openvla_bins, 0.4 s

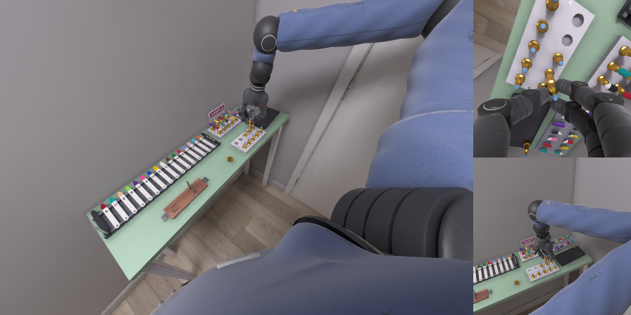R 69 -189 776, -7 47 88, -96 -26 7, 3, tips 0 -14 177, 15 14 179, -15 9 177. Base. Camera 571, 0 -64 -77

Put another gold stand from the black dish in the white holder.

95 167 118 128 128 128 0 128 128 128 128 128 128 128 128 128 128 128 128
